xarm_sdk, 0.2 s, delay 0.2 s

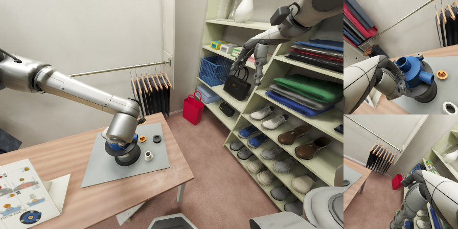R 499 -325 527, 0 0 -100, 100 0 0, 104, tips 9 -10 133, 25 112 135, 7 113 135, -11 113 131. L 479 186 230, 7 3 -100, -63 -77 -7, 15, tips 16 -35 133, 25 -64 135, 7 -67 136, -11 -46 61. Base. Camera 138 -14 699, 73 -10 -68, -13 -99 0
right.set_servo_cartesian([498.9, -324.5, 527.0, -179.8, -0.2, 90.0])
right.set_gripper_position(850)
right.move_thumb(8.8, -10.0, 133.1)
right.move_index(24.9, 112.2, 134.9)
right.move_middle(6.5, 112.7, 135.3)
right.move_ring(-11.4, 113.1, 131.3)
left.set_servo_cartesian([479.4, 185.7, 230.4, -176.0, -2.1, -39.4])
left.set_gripper_position(121)
left.move_thumb(16.0, -34.7, 133.3)
left.move_index(25.2, -64.3, 134.9)
left.move_middle(6.9, -66.9, 135.8)
left.move_ring(-10.9, -46.2, 60.5)
base.move(0.0, 0.0, 0.0)

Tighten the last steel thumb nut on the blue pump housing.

right.set_servo_cartesian([498.7, -324.1, 527.3, -179.9, -0.1, 90.0])
left.set_servo_cartesian([477.0, 187.3, 230.3, -175.8, 2.1, -91.5])
left.set_gripper_position(3)
left.move_thumb(16.0, -51.3, 127.8)
left.move_index(24.2, -58.2, 132.7)
left.move_middle(6.2, -56.0, 130.4)
left.move_ring(-10.9, -45.9, 60.5)
